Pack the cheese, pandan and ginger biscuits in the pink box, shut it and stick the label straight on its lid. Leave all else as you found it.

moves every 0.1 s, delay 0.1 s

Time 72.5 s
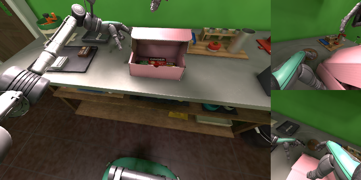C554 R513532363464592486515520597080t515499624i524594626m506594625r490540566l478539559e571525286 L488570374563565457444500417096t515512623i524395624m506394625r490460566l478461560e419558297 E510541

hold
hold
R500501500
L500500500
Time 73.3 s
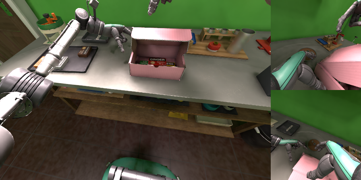C554 R512534363464592487515520597080t515499624i524594626m506594625r490540566l478539559e572527286 L490572373563564456443500418096t515512623i524395624m506394625r490460566l478461560e420560297 E510541

R496517478 L510510488
R496517478 L506507489
R496518480500499500500 L502504491
R497521482 L501502494
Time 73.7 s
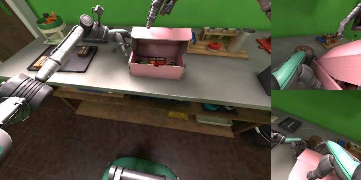C554 R511541354464592487515519597080t515499624i524594626m506594625r490540566l478539559e579533283 L494576368563564456443500418096t515512623i524395624m506394625r490460566l478461560e417563294 E510541

R497521486502500500500 L500501497
R498519492505500500500t499500500 L500501499
R499517496507499499500
R500516499509500498500t499501500
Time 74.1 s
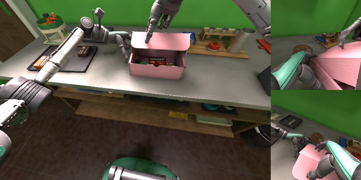C554 R509550348464593491515516598080t516499624i524594626m506594625r490540566l478539559e584540281 L494577366563564456443500418096t515512623i524395624m506394625r490460566l478461560e416564293 E510541

R501516501509500498500
R501515503509500499500
R501515507507500499500t499503501
R502513510504500499500t499504501
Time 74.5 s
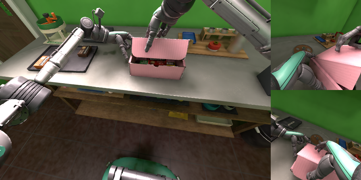C554 R510556349466594502515503599083t516496624i524594626m506594625r490540566l478539559e588545278 L494577366563564456443500418096t515512623i524395624m506394625r490460566l478461560e416564293 E510541

R502513509505500499500t498506501
R501514506508500499500t498508501
R501515500511501498500t498509501e510508492
R500514495513501498500t499510501
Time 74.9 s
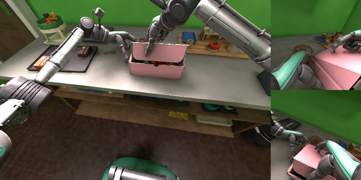C554 R510562352467594510514495599085t515494624i524594626m506594625r490540566l478539559e589548277 L494577367563564457444500417096t515512623i524393624m506394625r490460566l478461560e416564293 E510541

R500511493t499508501
R499508493t500507501i500498500m500497500 Li500503501
R500505496499500500500t500508501i500497500m499494500r500500497l501500497
R500504498
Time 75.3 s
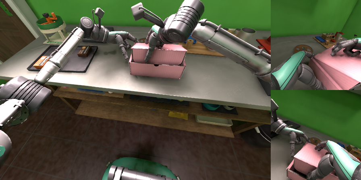C554 R510565349468592521515483597083t515497624i524594626m507598625r490541566l478539559e593551274 L494577367563564456444500417096t515512623i524393624m506394625r490460566l478461560e416564293 E510541

Rr500500497 Li500502501
Rr500500497l500500498
R500503500t500507501m499491501
R500502500493500501500t500505501i500501500m499492501r500500499
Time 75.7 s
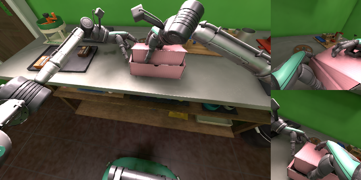C554 R510566349468592521515483597082t515499624i524592626m507599625r490541562l479539556e593551273 L494577367563564457443500417096t515512623i524393624m506394625r490460566l478461560e416564293 E510541

R500502500486500502500t500501501i500503500m499495501r500500502l500500502
R500505499484500502500t500497500i500506500m499498501r500501503l500500502
R499510499485500502500t500498500r500501503
R499511499488500502500r500500502l500500502 Li501503501
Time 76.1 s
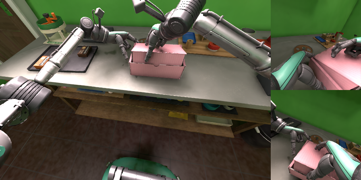C554 R510565348467594510515495599086t515497625i524595626m508601624r490541563l479539557e591550275 L494577367563564457444500417096t515512623i523394624m506394625r490460566l478461560e416564293 E510541

R500510500491500501500i500501500m498496501
Rm498495501r500499501l500500502
Rm498495501r500499501
Rm498494502
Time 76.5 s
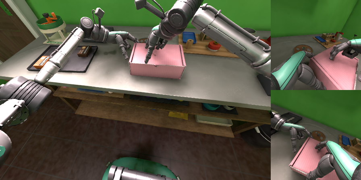C554 R510568348465594500515505599089t515495625i524598625m507601624r490541565l478539559e589550276 L494577367563564456444500417096t515512623i524394624m506394625r490460566l478461560e416564293 E510541

R499505499
Ri500499500 Lt500499501i500505502m500501500
R499500499t500506500i500494500m499491501 L499497504500500501500t500494501i500503501m500506500
R500492499t500511500i500489500m499487500 L498494510t500489501m500512500
R502476499501501500500t500511500i500489500m499488500 L493485513502497506500t500485501i500497499m500512500
R505460499507503500500t500510500i500489500m500489500e504483501 L487474511505493513500t500487500m500512500
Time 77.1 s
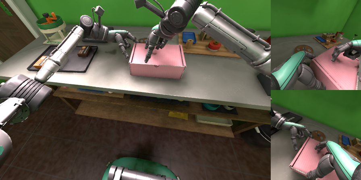C554 R509566347465594499515506599076t515501625i524592626m507593626r490540566l478539559e589549277 L494576368563564456444499417091t515506624i524399626m506400625r490460566l478461560e417562294 E510541

R519463500512505500500t500510500i500489500m500488500e517487492 L482466507508491518500t500488500m500512500
R538477502515506500500t500510500i500489500m500488500e530497480 L480466504508490519500t500487500m500512500
R552490505516506500500t500510500i500493500m500489500e538506471 L482468501508490520500t500485500m500512500
R556494506516506500500t500509500i500494500m500495500e538507466 L485469498508490520500m500512500
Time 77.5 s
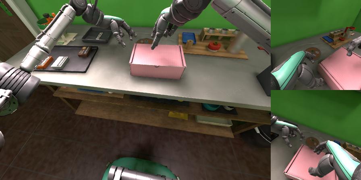C554 R518554349466593516521491597049t515514625i524578626m506578626r490540566l478539559e596546274 L487565373551581470455496411069t515489624i524394624m506416625r490460566l478461560e413553296 E510541

R555496506516506499500t500500499i500497500e535507463 L489470491508490520500t500497499i500504501m500501499
R553494506516506499500t501509498i499492499m500494498r500500499l501500499e531505462 L491471483508490520500t500503500i500502501m501500500
R553495505516506500500t500502500i500499500m500499500r500500501l501500500e527504461 L494473476508490521500t500499500i500505501m501504500
R554495505516506500500t501508499i500497499m500497499r500500499l500500499e524503460 L497475472508490521500t500499500i500509500m500504500
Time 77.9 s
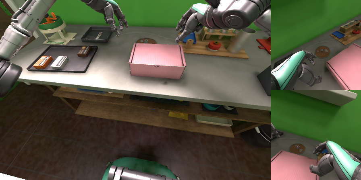C554 R541551352469586541529468590036t515521624i524571625m506572625r490540565l478539559e610548258 L480552370528595487470496405056t515481624i524397625m506423625r490460566l478461560e408543296 E510541

R547496505514505500500t500498501i500502500m500502501r500500501l500500501e519501466 L499478474507492518500t500498500i500512500m500504500
R537497504511504499500i500502500e513500474 L499484478505494514500t500498500i500510499
R522499503506503499500 L499491487502496508500i500511500
R508498501503501500500 Lt500498500i500512500m500501500
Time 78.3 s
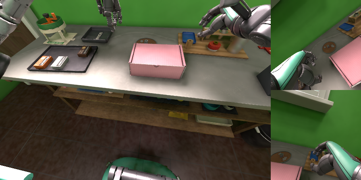C554 R561549355473576559535450579032t515524624i523570625m506571625r490540566l479539560e618548244 L478544360503600500484501401046t515480624i524410625m506428625r490460566l478461560e407535297 E510541

L500500499i500513500
R499500500 Li500512500
Lt501491499i500503500m500505499r500500499l500499499
Lt500501500i500498500m499500500r500500499
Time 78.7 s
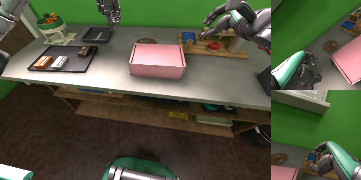C554 R564548356474574562536448578034t515522625i523571625m506571625r490540566l479539560e619548242 L478543358501600500485501401037t515478624i524423625m506429625r490460566l478461560e408534297 E510541

R500500500 Lt500502500i500502500m500499500r500500501l501500500 B499499500
Lr500500501 B496493501
B490484502
B483474502
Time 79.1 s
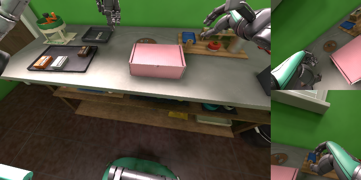C554 R564548356474574561536448578034t515522625i523571625m506571625r490540566l479539560e620548242 L478543358501600500485500401035t515478624i524427625m506429625r490460566l479461559e409534297 E510541

B478466502
L503497496501500501500 B475461503
B475460504
B477463504
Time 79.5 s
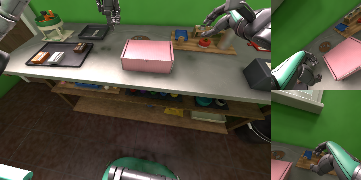C554 R564548356474574562536448578034t515522625i523571625m506571625r490540566l479539560e619549242 L478543358501600500485501401035t515478624i524428625m506429625r490460566l479461560e408535298 E510541

B480468503
B484475502
L498501501 B490484501
hold
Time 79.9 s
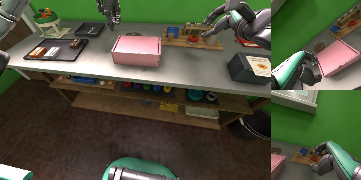C554 R563548356474574562536448578034t515522625i523571625m506571625r490540566l479539560e619549242 L478543358500600501485501401035t515478624i524428625m506429625r490460566l479461560e408535298 E510541

hold
hold
hold
hold
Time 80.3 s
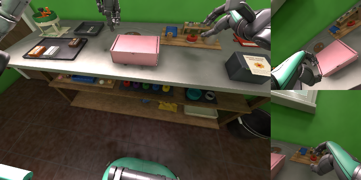C554 R564549356474574561536449578034t515522625i523571625m506571625r490540566l479539560e620549242 L478543358501600500485501401035t515478624i524429625m506429625r490460566l479461560e409534297 E510541

hold
hold
hold
hold
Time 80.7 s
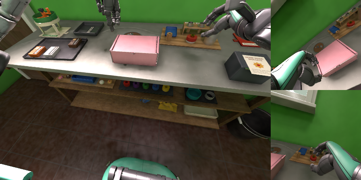C554 R564548356474574562536448578034t515522625i523571625m506571625r490540566l479539560e619549242 L478543358500600501485501401035t515478624i524429625m506429625r490460566l479461560e408535298 E510541

hold
R512500492500501497500 L491499509
R524500484499502494500 L481500520
R533500477498502491500 L473500528500501500500
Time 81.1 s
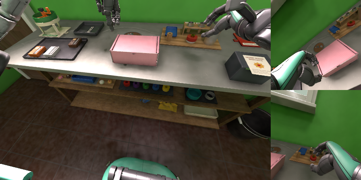C554 R565549355475575562536448577034t515522625i523571625m506571625r490540566l479539560e620548240 L477543360500600501485501401035t515478624i524429625m506429625r490460566l479461560e408535297 E510541

R538500474498503490500 L468500532
R541500473498503489500 L466499535
R542500472498503489500 L467499534
R542500472498503489500 L473499528
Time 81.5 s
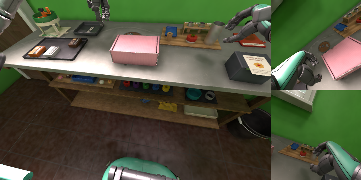C554 R582549344489579561531445577034t515522625i523571625m506571625r490540566l479539560e625540225 L464543373500600500484500401035t515478624i524429625m506429625r490460566l479461560e406534297 E510541

R542500472498503489500 L480500521500501500500
R542499473498503489500 L489500511
R541499473498503489500
R534500477498503491500 L500499500
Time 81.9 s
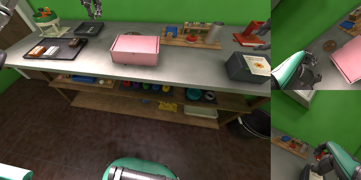C554 R600549332505581559525442577034t515522625i523571625m506571625r490540566l479539560e626529206 L455543383501600499483499401035t515478624i524429625m506429625r490460566l479461560e408533297 E510541

R525500483498502493500e494488479 L500499500
R513500491
hold
hold
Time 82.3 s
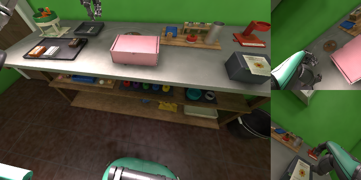C554 R612549325515581557521441578034t515522625i523571625m506571625r490540566l479539560e623522196 L455543383500600500483500401035t515478624i524429625m506429625r490460566l479461560e408534297 E510541

R500500500
R501501499501501500500
R500508494505501498500
R498515489510500497500
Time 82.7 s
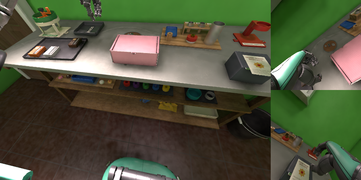C554 R612550325515580558522440577034t515522625i523571625m506571625r490540566l479539560e623522196 L455543383500600500483500401035t515478624i524429625m506429625r490460566l479461560e408533297 E510541

R497521485514500496500
R497524482515500496500
R496525482516499495500
R495526482517499495500
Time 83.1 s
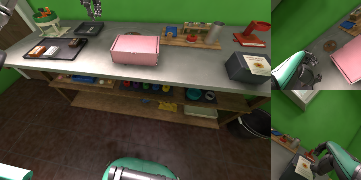C554 R611558318520566572518425564034t515522625i523571625m506571625r490540566l479539560e622523190 L455543383500600500483500401035t515478624i524429625m506429625r490460566l479461560e408533297 E510541

R495527483518499495500
R496528485518499495500
R497524493516499496500
R500515506510499497500
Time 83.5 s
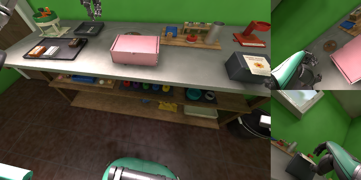C554 R610569312523544587512410542034t515522625i523571625m506571625r490540566l479539560e622527191 L455543383500600500483500401035t515478624i524429625m506429625r490460566l479461560e408533297 E510541

R503507514504500498500
R504502513
R503500508501500500500
R501499503
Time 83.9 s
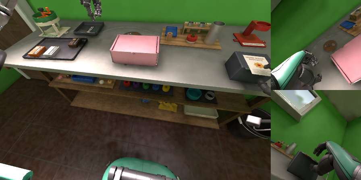C554 R611572317524538589510407536034t515522625i523571625m506571625r490540566l479539560e625531199 L455543383500600500483500401035t515478624i524429625m506429625r490460566l479461560e408533297 E510541

hold
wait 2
R500500500t500506500i500496500m500495500
hold
Rt500506500i500496500m500494500
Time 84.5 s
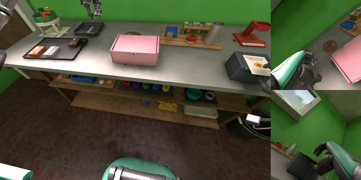C554 R611572317524537590510407536029t515525625i523570625m506569626r490540566l479539560e625532200 L455543383500600500483500401035t515478624i524429625m506429625r490460566l479461560e408533297 E510541

Rt500505500i500496500m500494500
Rt500504500i500496500m500494500
Rt500504500i500496500m500494500
Rt500505500i500496500m500494500
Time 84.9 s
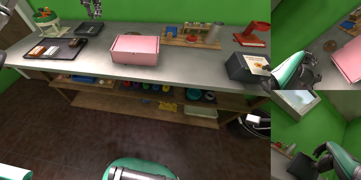C554 R611572317524537590510407536017t515531625i523564625m506561626r490540566l479539560e625532200 L455543383500600500483500401035t515478624i524429625m506429625r490460566l479461560e408533297 E510541

Rt500505500i500496500m500494500
Rt500505500i500495500m500494500
Rt499505500i500495500m500494500
Rt499505500i500495500
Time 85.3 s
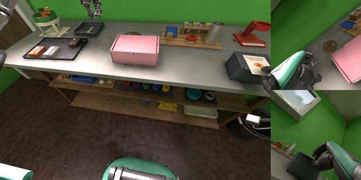C554 R611572317524537590510407536005t516537625i524559625m506554626r490540566l479539560e625532200 L455543383500600500483500401035t515478624i524429625m506429625r490460566l479461560e408533297 E510541

Ri500495500m500499499
Rt500500499i500495500m500499499
Ri500495500
Rt500509498i499498499m499494498r500500499l500500499
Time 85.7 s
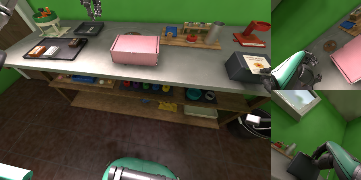C554 R611572317524537590510407536000t515538625i524554626m507554626r490540566l479539560e625532200 L455543383500600500483500401035t515478624i524429625m506429625r490460566l479461560e408534297 E510541

Rt501517495i499497498m499492497r500500497l500500497
Rt502522493i498495497m499491496
Rt502519493i498493497m499489495r500500497l501500497
R500498500t502517493m499489494r500500497l501501498
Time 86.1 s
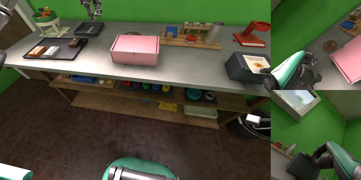C554 R611571317524537590510407536000t515541625i523554625m506553626r491540563l479539557e625532200 L455543383500600500483500401035t515478624i524429625m506429625r490460566l479461560e408534297 E510541

R500493500l501501498
R500487500i499493497r500500497l500500498
R500480498499500500500l500500498
R500475497498500501500i499492496r500500497l500500498
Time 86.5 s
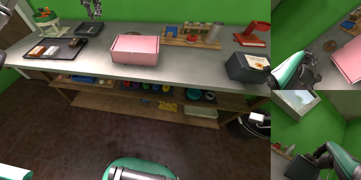C554 R611568317524537590510407536000t515543624i523554625m506552626r491540560l479540555e625531198 L455543383500600500483500401035t515478624i524429625m506429625r490460566l479461560e408533297 E510541

R499472497497500501500e494493479
R499470498496500501500r499501498l500501498
R500467500495500501500
R498466504496500501500
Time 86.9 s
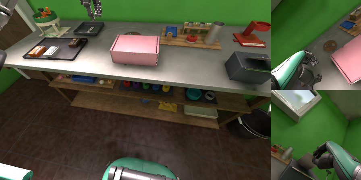C554 R611556316523543587512410541000t515543624i524554625m506552626r490540558l479541552e622528190 L455543383500600500483500401035t515478624i524429625m506429625r490460566l479461560e408534297 E510541

R492466512497500501500t501515494i498492497r500501499l500501499
R480473519498500501500
R465486524
R456496526r500502499
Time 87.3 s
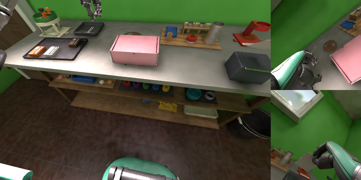C554 R605544322522547586513411545000t515543624i523554625m506552626r490541556l478542551e622527191 L455543383500600500483500401035t515478624i524429625m506429625r490460566l479461560e408534297 E510541

R452500527500500500500
R452500526
R452500526
R452500526
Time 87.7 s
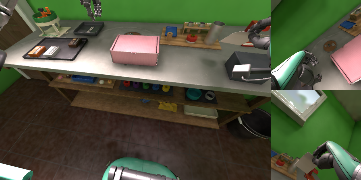C554 R585544334522547585513412545000t515543624i523554625m506552626r490543556l478542551e626534213 L455543383500600500483500401035t515478624i524429625m506429625r490460566l479461560e408533297 E510541

R452500526e488515562
R451500525
R451500524501499499500
R451502522
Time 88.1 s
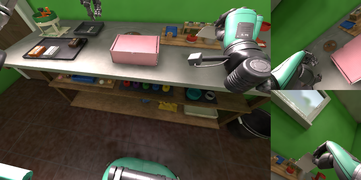C554 R564544345522547585512412545000t515543624i523554625m506552626r490543556l478542551e622541239 L455543383500600500483500401035t515478624i524429625m506429625r490460566l479461560e408533297 E510541

R450502522502499500500e469511549
R449503521503498500500e466509545
R449504520503498499500t500514495e464509540
R450505519503498499500e462510536
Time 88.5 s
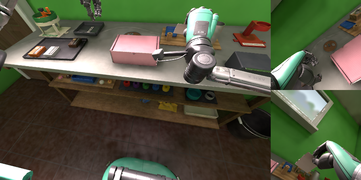C554 R543545354521544587511410543000t515543624i523554625m506552626r490543556l478542551e609547260 L455543383500600500483500401035t515478624i524429625m506429625r490460566l479461560e408533297 E510541

R450505518503498500500e460509532
R450506518503497500500e459508528
R449506518503497499500e457506524
R449506517504497499500e455505521
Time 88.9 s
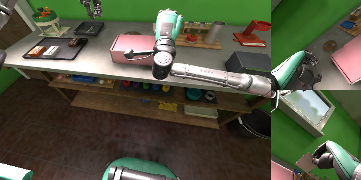C554 R521547362519540589509409539000t515543624i523554625m506552626r490543556l478542551e591550275 L455543383500600500483500401035t515478624i524429625m506429625r490460566l479461560e408533297 E510541

R449506517504497499500e454504518
R454506516503498499500e457504514
R463504513502498500500e465503510
R476502509502498500500e477501505
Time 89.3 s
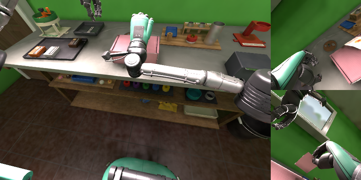C554 R500550370517536592507407535000t515543624i523554625m506552626r490543556l478542551e572552283 L455543383500600500483500401035t515478624i524429625m506429625r490460566l479461560e408533297 E510541

R490501504
R498500500
R501500499
hold
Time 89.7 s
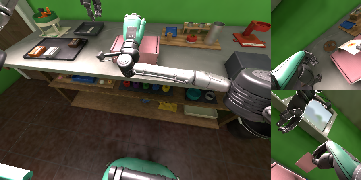C554 R496551371516534593506406534000t515543624i523554625m506552626r490543556l478542551e566553284 L455543383500600500483500401035t515478624i524429625m506429625r490460566l479461560e408534297 E510541

hold
R500504499501500500500 L511502502500507500500
R500510498502500500500 L522504505501514500500
R501515497502500500500 L532507508500520500500
